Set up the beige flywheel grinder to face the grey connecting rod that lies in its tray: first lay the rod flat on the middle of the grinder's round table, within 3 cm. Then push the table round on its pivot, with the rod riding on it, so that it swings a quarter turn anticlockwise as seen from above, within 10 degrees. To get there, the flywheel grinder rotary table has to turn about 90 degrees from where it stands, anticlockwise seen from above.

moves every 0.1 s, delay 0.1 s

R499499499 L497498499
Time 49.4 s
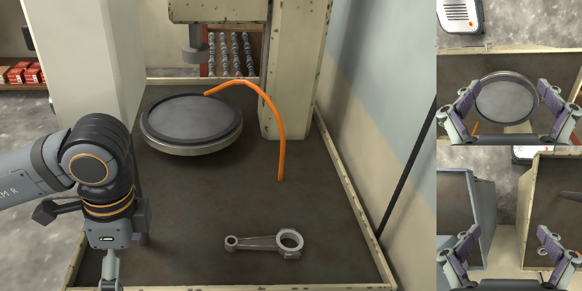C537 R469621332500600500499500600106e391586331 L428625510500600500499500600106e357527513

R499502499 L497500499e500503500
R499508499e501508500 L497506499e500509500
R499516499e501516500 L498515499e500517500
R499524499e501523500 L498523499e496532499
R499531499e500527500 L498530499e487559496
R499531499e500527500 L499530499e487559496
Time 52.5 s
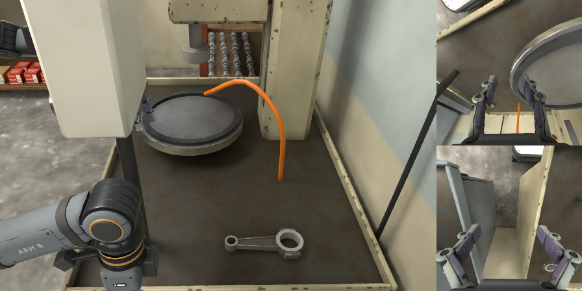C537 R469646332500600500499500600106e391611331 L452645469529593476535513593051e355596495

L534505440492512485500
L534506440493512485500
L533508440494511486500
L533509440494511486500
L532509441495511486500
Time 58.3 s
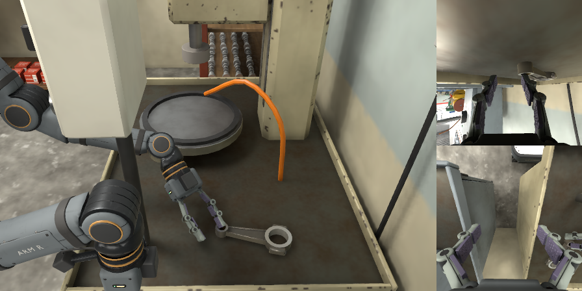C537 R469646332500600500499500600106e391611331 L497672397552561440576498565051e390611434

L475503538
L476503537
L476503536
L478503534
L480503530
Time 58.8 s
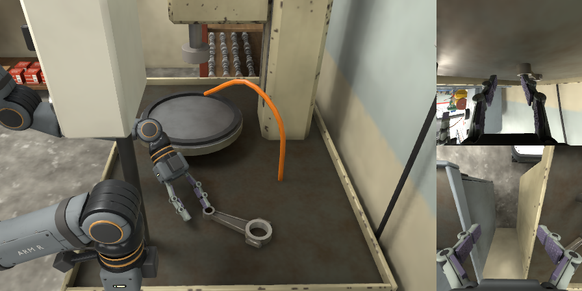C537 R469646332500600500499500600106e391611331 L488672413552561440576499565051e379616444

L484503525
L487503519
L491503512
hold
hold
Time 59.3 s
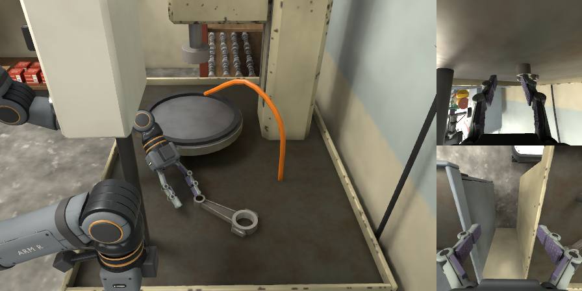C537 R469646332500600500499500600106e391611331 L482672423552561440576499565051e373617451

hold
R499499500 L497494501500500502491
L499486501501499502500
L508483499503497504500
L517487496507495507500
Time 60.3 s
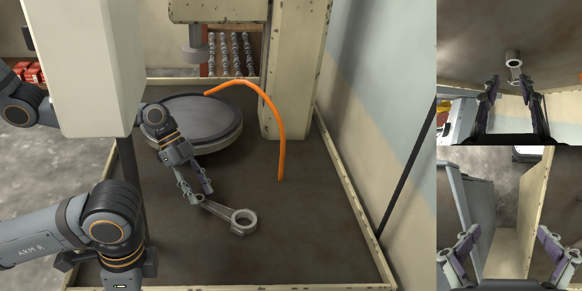C537 R469646332500600500499500600106e391611331 L493668421547577457566501575042e383614444

L523499491509487510500
L520507491506490507500
L517516491504494504500
L513520492
L509517494
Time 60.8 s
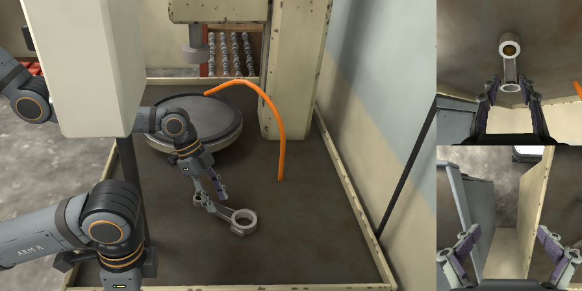C537 R469646332500600500499500600106e391611331 L503671417542586472554500584042e398606435

L504510496
hold
hold
hold
hold
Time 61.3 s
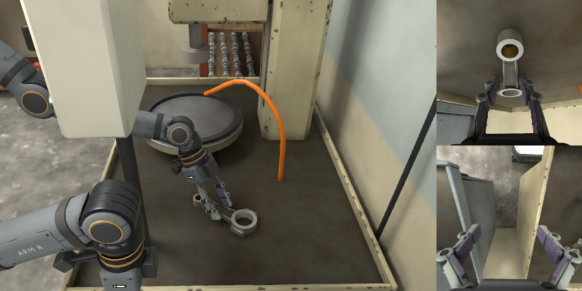C537 R469646332500600500499500600106e391611331 L505675416542586473554500584042e403602434

L500501501
L501502501500499500500
hold
hold
hold
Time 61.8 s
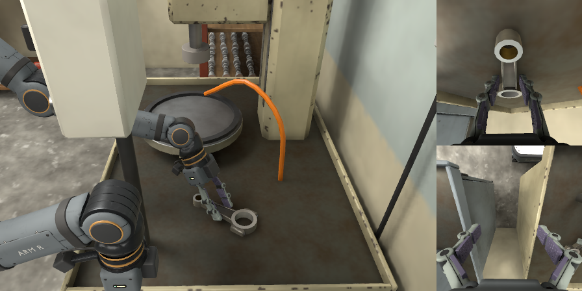C537 R469646332500600500499500600106e391611331 L506676416543586473553500585042e404601435

L498499500
hold
L498499500500500500460
L499498500500500500460
L499498500500500500460
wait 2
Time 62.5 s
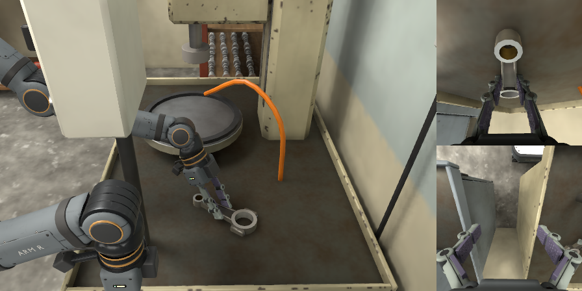C537 R469646332500600500499500600106e391611331 L506676416542587473553500585029e404600435

hold
hold
hold
L498493500
L498487500
L499478500
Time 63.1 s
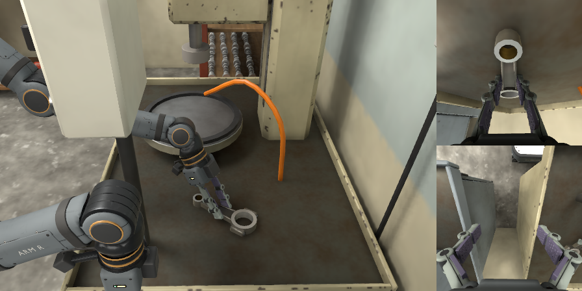C537 R469646332500600500499500600106e391611331 L505675416542587474553500585029e403601434

L499471500
L498470500
L498473500
L499481500
hold
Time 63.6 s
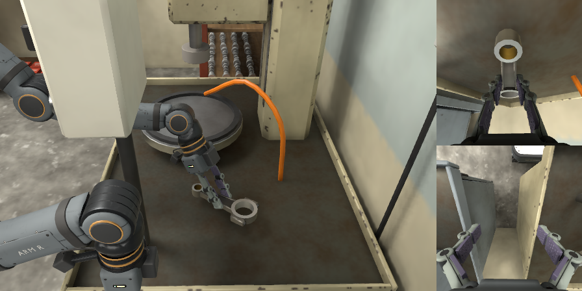C537 R469646332500600500499500600106e391611331 L505666416542587474553500585029e401604434

hold
hold
hold
L496492510499498500500
L493488521499495500500
L491482535499492501500
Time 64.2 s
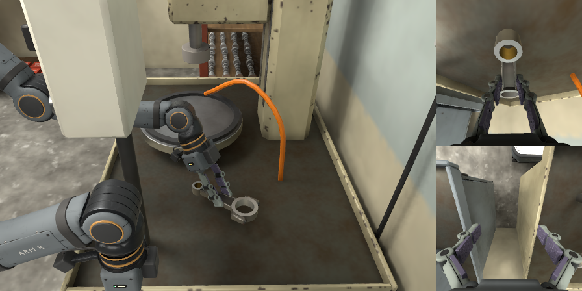C537 R469646332500600500499500600106e391611331 L505664417542587474552500585028e399605435

L488479543499489501500
L486475551499487501500
L484473556499485502500
L483471560500485501500
L482471561500484501500
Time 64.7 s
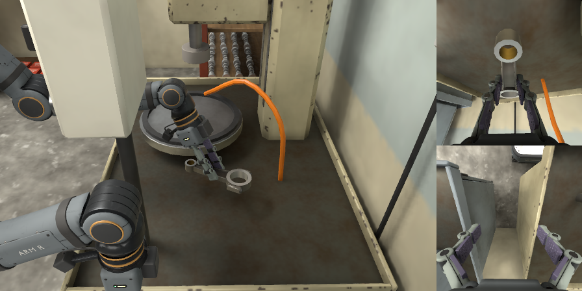C537 R469646332500600500499500600106e391611331 L500655438544588481536503593029e393609447

L480474562500485501500
L480477563500484500500
L479483565501485499500
L479489566501484499500
L479493566501485498500
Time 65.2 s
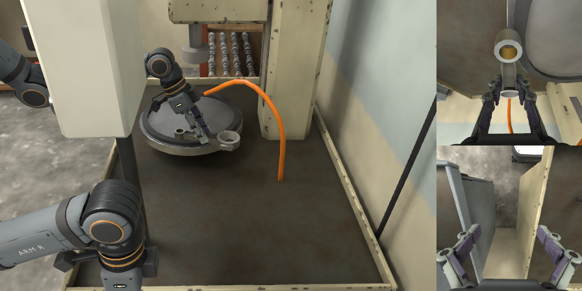C537 R469646332500600500499500600106e391611331 L493647462547588490516503599028e386609461

L479497565501485498500
L478501564502485498500
L478505561502486498500
L479509553502487499500
L482513544501489499500
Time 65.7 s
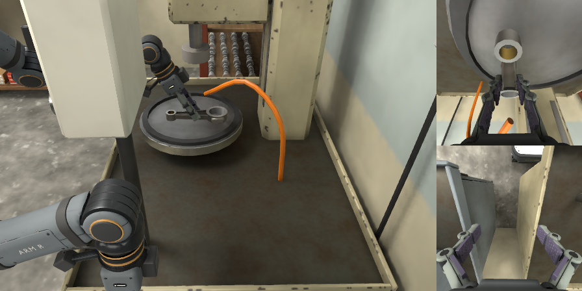C537 R469646332500600500499500600106e391611331 L484647493550587504491501600028e374604482

L487516530501492500500
L491517518
L495513507501498500500
L497508501
L498502499
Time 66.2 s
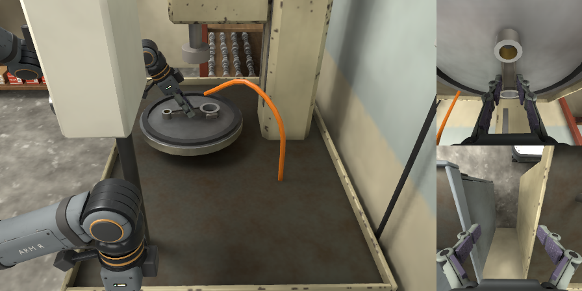C537 R469646332500600500499500600106e391611331 L480655504549587509482500598028e372603484

hold
hold
hold
L498500499500500500540
L498499499500500500540
L498498499500500500540
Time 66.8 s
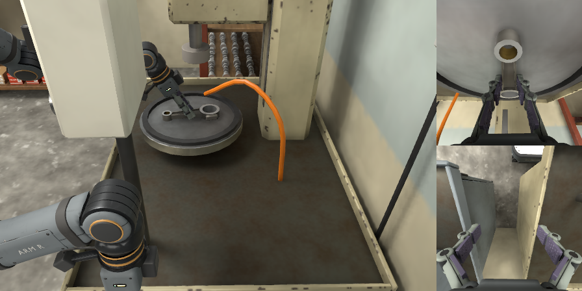C537 R469646332500600500499500600106e391611331 L480656504549587509482500598029e372603484

L498496499500500500540
L494491498500501501540
L488487497501502502540
L483488496501505504530
L479493496502509507500
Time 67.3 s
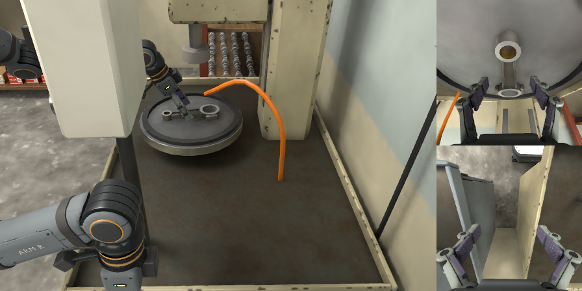C537 R469646332500600500499500600106e391611331 L478654504548587509483499599090e370602485

L477497496502512510500
L475500496502515513500
L473501496502516514500
L472501495502518515500
L470501496502518515500
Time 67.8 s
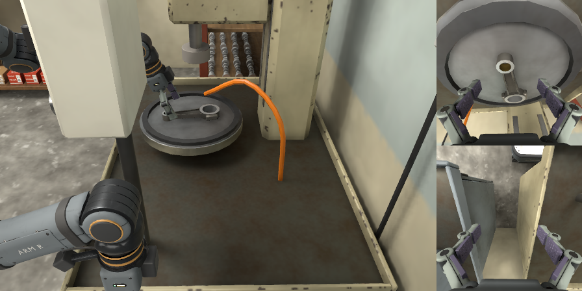C537 R469646332500600500499500600106e391611331 L469653502536593504501495600106e367600489

L469501495502518515500
L469501496502518515500
L470501496501518515500
L470501497501517514500
L472502496501517513500
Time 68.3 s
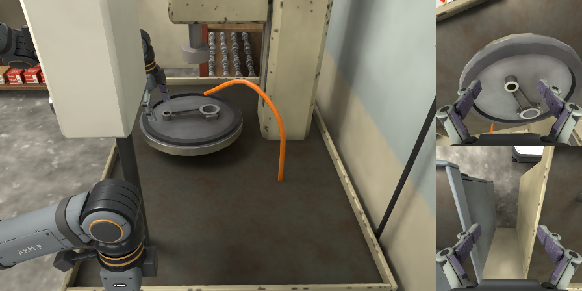C537 R469646332500600500499500600106e391611331 L455654501514599500531496595106e365598491

L475507497501514511500
L480513497501511509500
L487518498500507506500
L494518499
L497512499
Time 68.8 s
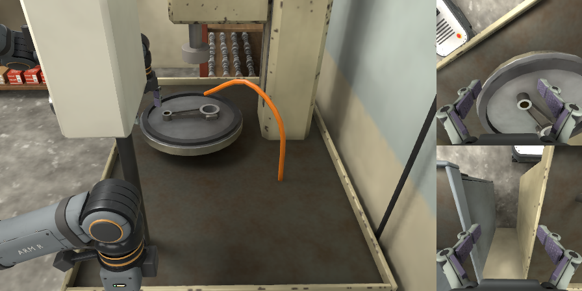C537 R469646332500600500499500600106e391611331 L447658500501600500547500588106e365599490

L499505499
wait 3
L499499499
hold
L499499498
L499499498
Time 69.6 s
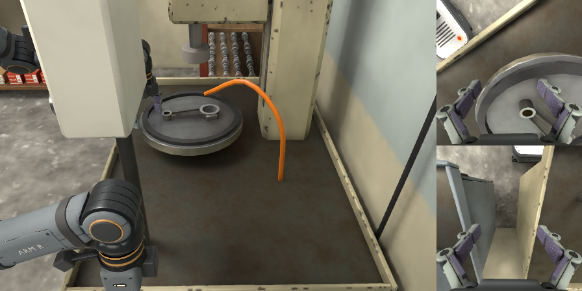C537 R469646332500600500499500600106e391611331 L446661500500600499548500588106e365601489

hold
hold
hold
L500499499501495500500
L500499498501491500500
L500499498501488500500
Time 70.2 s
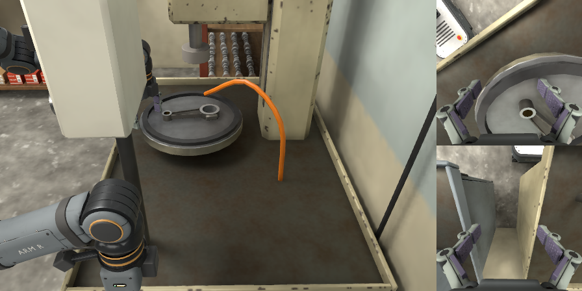C537 R469646332500600500499500600106e391611331 L446662500500600500546500589106e365601488

L500499498500487500500
L501501498500484500500
L501502499500480500500
L501504499500477500500
L500506499500477500500
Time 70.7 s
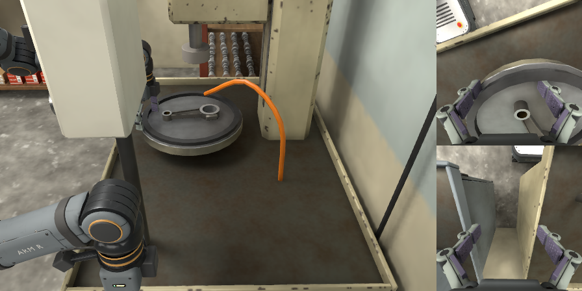C537 R469646332500600500499500600106e391611331 L448662499500600500522500598106e367602487

L499506497500480500500
L499506495500478500500
L500506491500475500500
L501506487500471500500
L502506483500468500500
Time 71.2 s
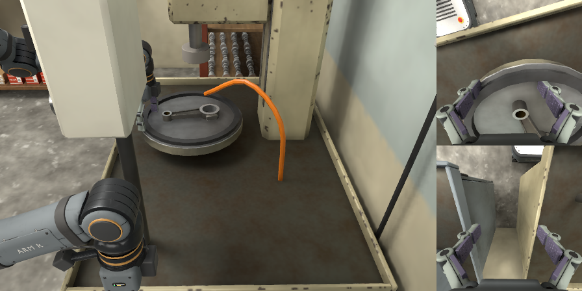C537 R469646332500600500499500600106e391611331 L448662498500600500519500598106e367602486

L503506480500465500500
L505506477500462500500
L507506474500460500500
L510506473500458500500
L512507473500457500500
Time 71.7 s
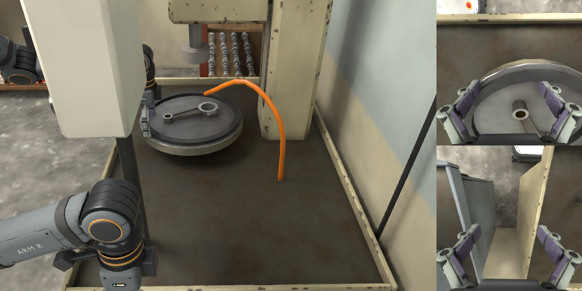C537 R469646332500600500499500600106e391611331 L451662489500600500491500600106e370606480

L514507473500456500500
L516507474500456500500
L517507476500457500500
L518507477500457500500
L520507478500457500500
